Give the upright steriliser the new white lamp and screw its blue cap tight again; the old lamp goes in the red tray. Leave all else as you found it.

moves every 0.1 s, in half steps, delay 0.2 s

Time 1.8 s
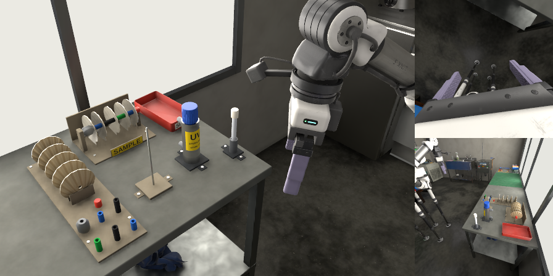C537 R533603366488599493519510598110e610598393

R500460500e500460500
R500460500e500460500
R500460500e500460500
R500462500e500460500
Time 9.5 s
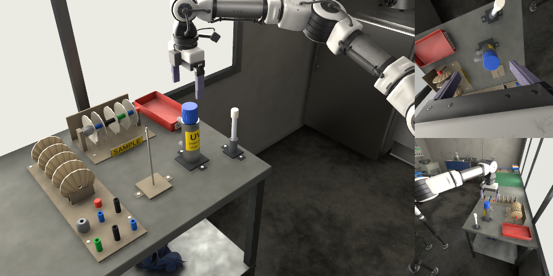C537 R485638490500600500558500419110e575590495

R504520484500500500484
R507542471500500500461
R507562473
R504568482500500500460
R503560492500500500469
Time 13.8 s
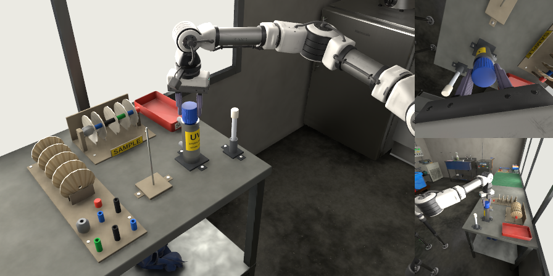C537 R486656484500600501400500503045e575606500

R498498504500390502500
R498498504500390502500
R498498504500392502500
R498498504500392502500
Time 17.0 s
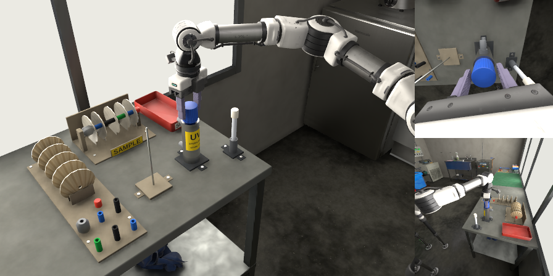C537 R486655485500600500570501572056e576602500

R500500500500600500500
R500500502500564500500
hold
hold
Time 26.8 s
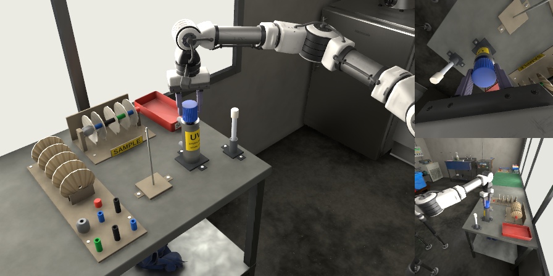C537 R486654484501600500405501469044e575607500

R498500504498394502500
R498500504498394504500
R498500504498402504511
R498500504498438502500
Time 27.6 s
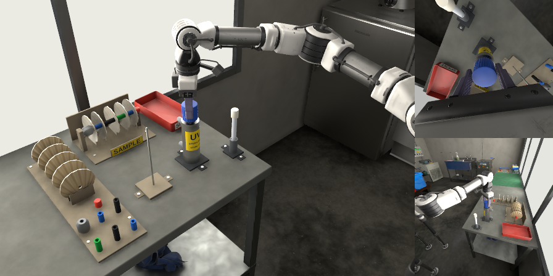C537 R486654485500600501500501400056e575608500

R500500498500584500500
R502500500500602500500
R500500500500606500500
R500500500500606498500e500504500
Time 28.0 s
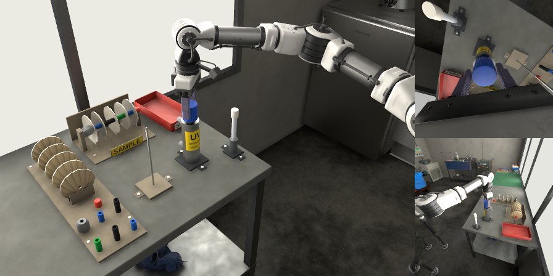C537 R486654485500600500469500405055e575608500

R500500500498606498500
R500500500498606500500
R500500500500606500500
R500500500500606498500
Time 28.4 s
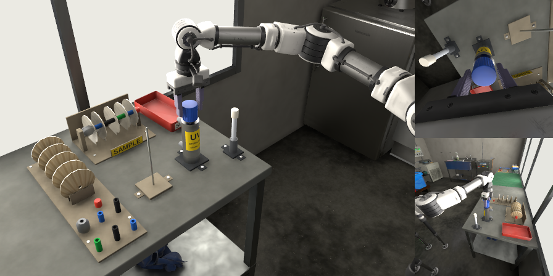C537 R486654485500600500411500454055e575608500

R500500500500606498500
R500500500500606498500
R500500500500606500500
R500500500500606500500
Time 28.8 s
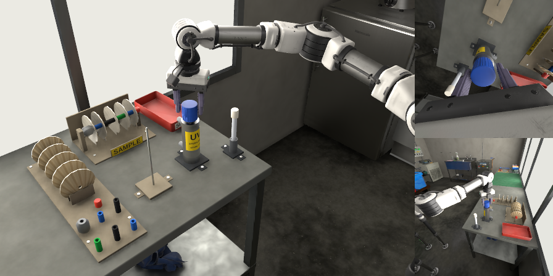C537 R486654485500600500402500520055e575607500

R500500500500606500500
R500500500500606498500
R500500500500606498500
R500500498500606500500
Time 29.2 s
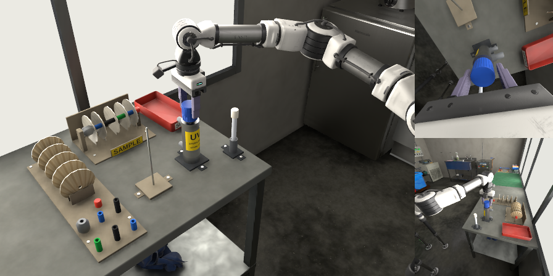C537 R486654485500600500453500588055e575605500

R500500500500606500500
R500500500500606500500
R500500500498606500500
R500500500498606498500
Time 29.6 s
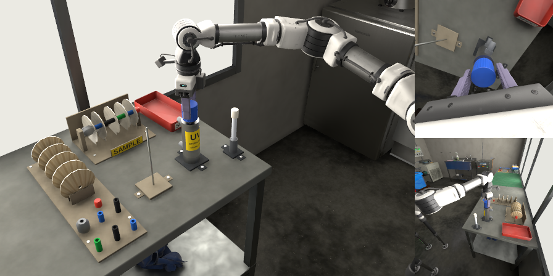C537 R486654485500600500528500596055e576603500

R500500500500606498500
R498500498500606498500
R500500500500598500500e500498500
R500500500500562500500
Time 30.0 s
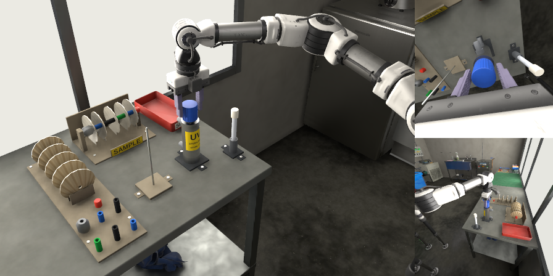C537 R486654485500600500588500548055e576601499

R502500500500524500500
R500498500
hold
R500500500500500500460
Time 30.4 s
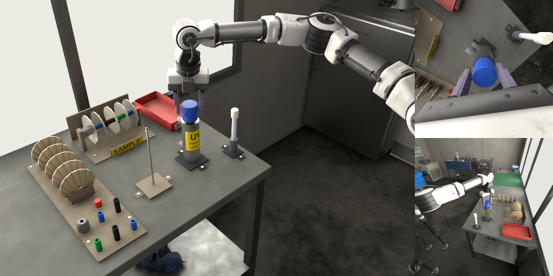C537 R486654484500600500600500503055e576600499

R500500500500500500460
R500500500500500500460
hold
R498500500500500500460
R498500500500500500490
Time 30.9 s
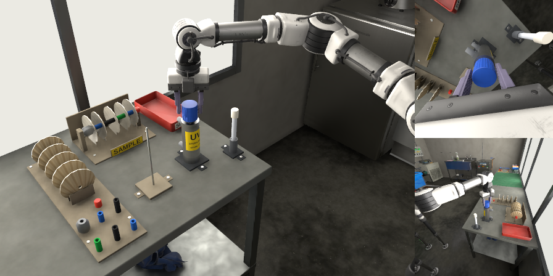C537 R486654485500600500600500503045e576600499

R498500500500492500490
R498500500500456500490
R498500500500418500500
R500500500500400502500
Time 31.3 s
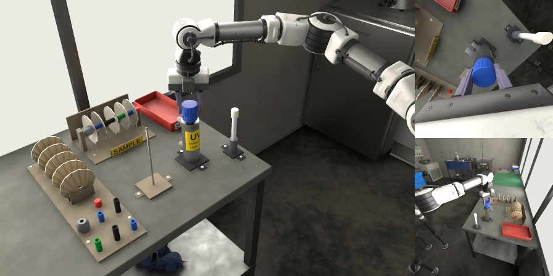C537 R486654485500600500600500503045e576600499

R500500500500396502500
R500500500500396502500
R500500500500396502500
R500498500500396502500
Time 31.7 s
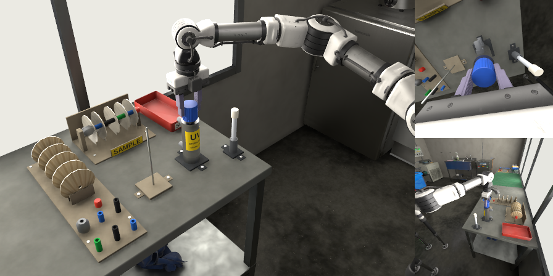C537 R486654484501600500576500565045e575602499

R500498502500394502500
R500498502498394504500
R500498502498396504500
R500498502498396502500
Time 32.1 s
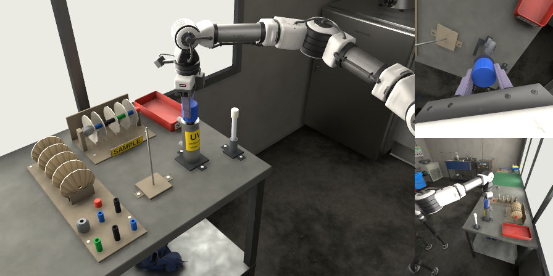C537 R486654484501600500509499600045e575604499

R500498502498396502500
R500498504498396502500
R500498504498396502500
R500498504498396502500
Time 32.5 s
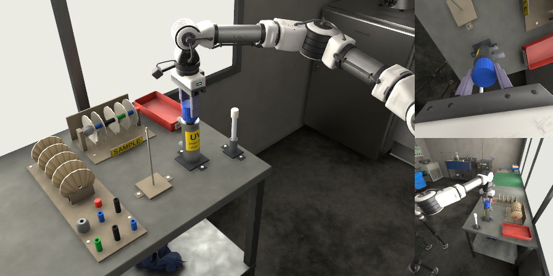C537 R486654484501600501445500583045e575605500

R500498504498396502500
R499498506498396502500
R499498506498396502500
R497496506500396502500
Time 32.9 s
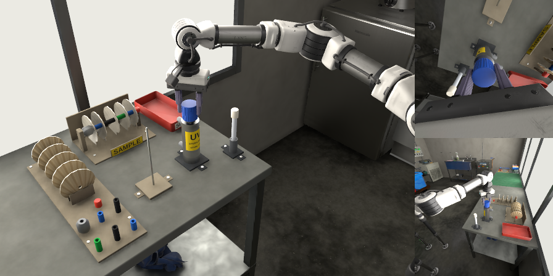C537 R486654484500600501402500522045e575606500

R497496506500396502500
R497496506500396502500
R497496506500404502500
R495496506498438502500
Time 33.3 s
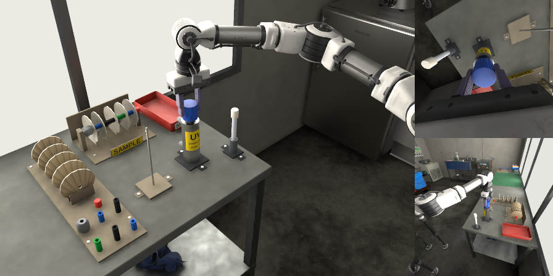C537 R486654484501600500420501440045e575607500

hold
R496500504
hold
R496498504
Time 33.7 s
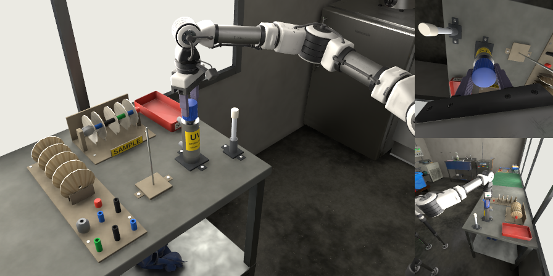C537 R486653484501600499456499410045e574608500

R496490504
R496478504
R498458502502500502500
R504444496
R525448472500498500500
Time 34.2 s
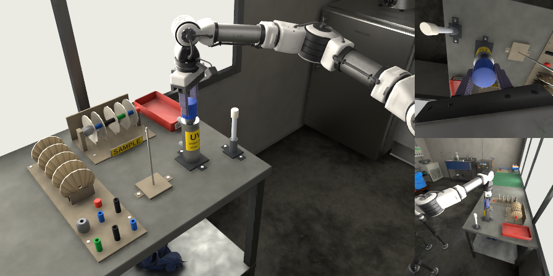C537 R486651485500600499456500410045e574607500

R546462446500494500500e529470513
R564488426500490500500e540470520
R575514417500490498500e544486524
R572546419498490498500
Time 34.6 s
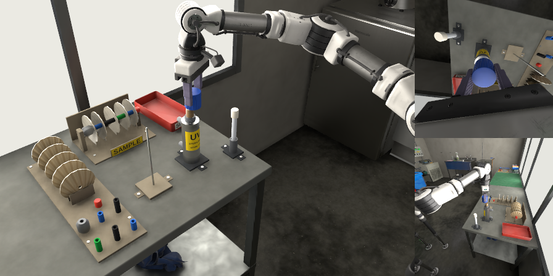C537 R490641479499600500458500409045e577601501

R559570430498488498500
R537596455498490498500
R518612478498492500500
R507618493498492500500
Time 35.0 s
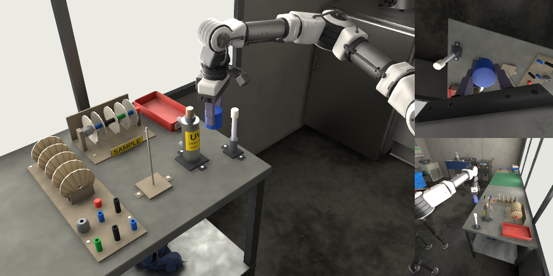C537 R505649463500600500466500406045e585602505

R502616498500494500500
R500610498
R500600498
R500582500
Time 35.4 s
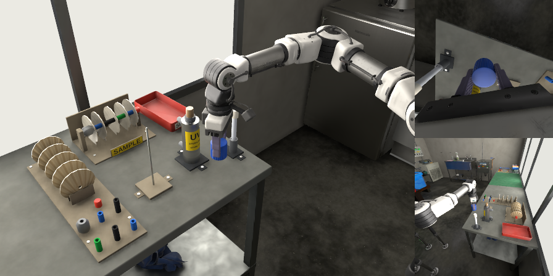C537 R507673460500600500471500404045e585614507

R500564500
R500542500
R500526500
R500512500
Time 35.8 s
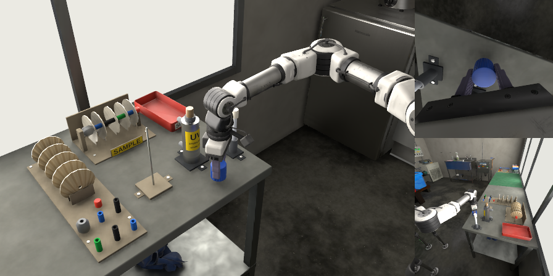C537 R507691460500600500471500404045e584622507

R500504500
hold
hold
R500502500500500500517
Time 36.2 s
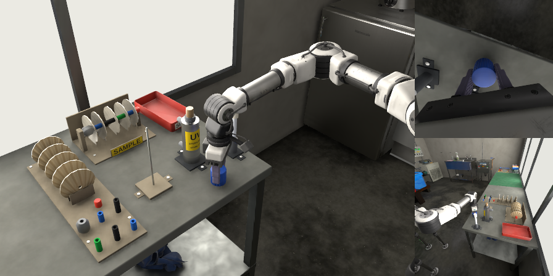C537 R507695460500600500471500404045e584624507

hold
hold
hold
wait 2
R500486500500500502500
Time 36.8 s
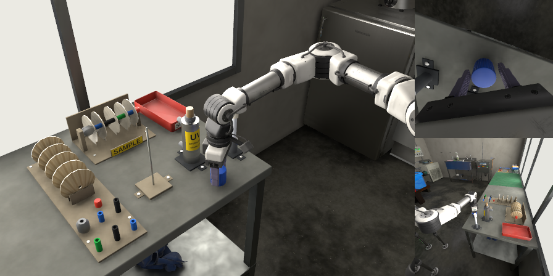C537 R507695460500600500471500404062e584624507

R500466500499500506500
R498438504503500510500
R493410505504498517500
R486394515507498527497
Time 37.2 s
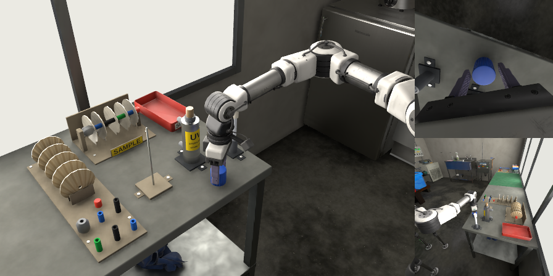C537 R507693460499600500471500404062e585622508

R477390532510498541500e554454522
R467398549515498554492e572470527
R460410562518496564500e582490528
R455422568519496568495
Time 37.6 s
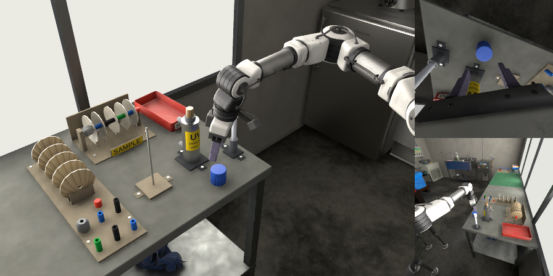C537 R504671463478597505472499404062e593612511

R453428572519498570500
R451450563516498560495
R447484547512498541500
R451510531506498523500
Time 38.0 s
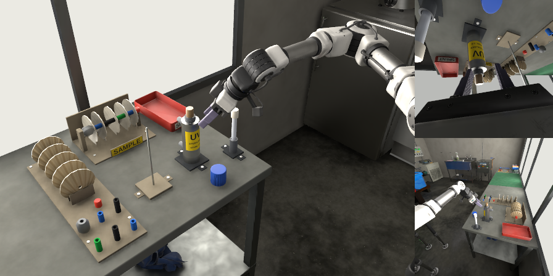C537 R496655475440579515475499403049e610613516

R462522516503500510500
R477520508
hold
R498504500500500500497
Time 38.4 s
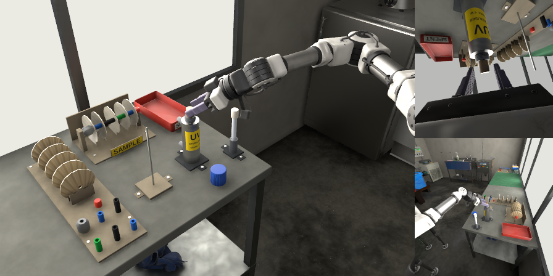C537 R485653485421559519477500403044e612620517

R500500500500500500497
hold
hold
hold
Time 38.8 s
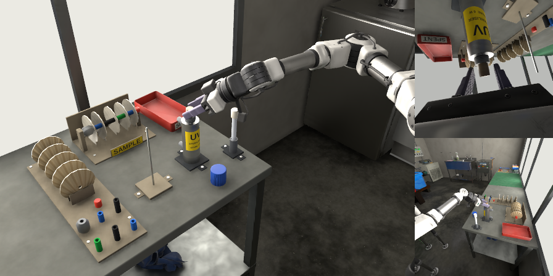C537 R484654485421558519477500403044e610621517

hold
R502500500500500500491
R502502498500500500460
hold
hold
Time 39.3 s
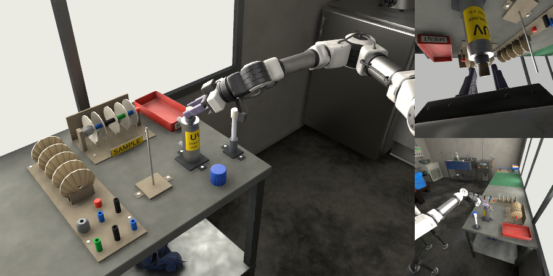C537 R484654485421558519477500403032e611621517

hold
R498498500
R498480500e498494500
R500456500
R502430500
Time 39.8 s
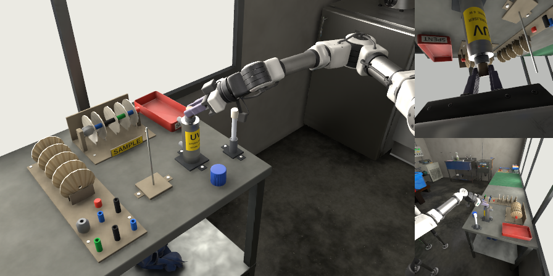C537 R484654485421558519477500403021e610621517

R500412500
R500398500
R500390500498500500500e497442492
R500388502496502500500
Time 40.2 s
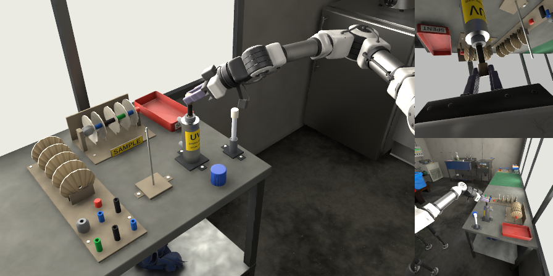C537 R484641485421559519476500403021e610613517

R497398506490510501500
R494432520471528505500
R490472535453546507500
R487506545443556508500
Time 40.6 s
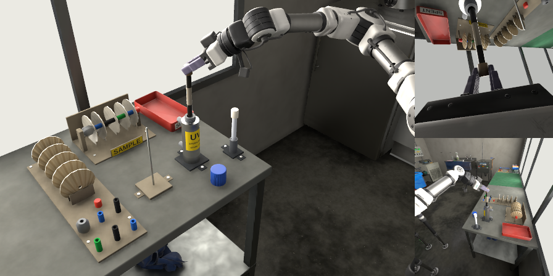C537 R484618485422559519473497404021e609601515

R487522545441560510500
R488530543442560512500
R488532543444562513500e476542500
R488532543444562513500
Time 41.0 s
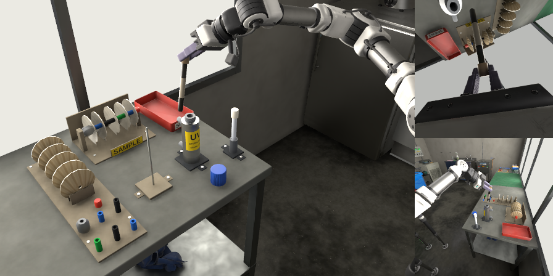C537 R482616494427563525442460429021e605604514

R488532541444562515500
R490532543446564515500
R490532541448566515500
R490532541450566517500
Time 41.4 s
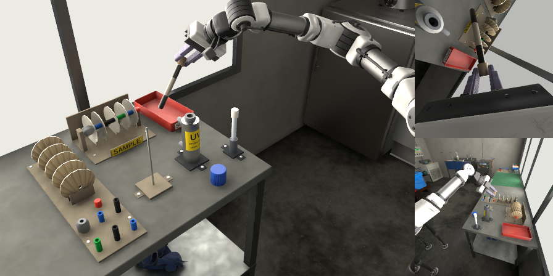C537 R479623503433568529426435482021e600612514

R488532541450566519500e477540494
R490532543450566519500
R488534543452566519500
R488536543454568519500
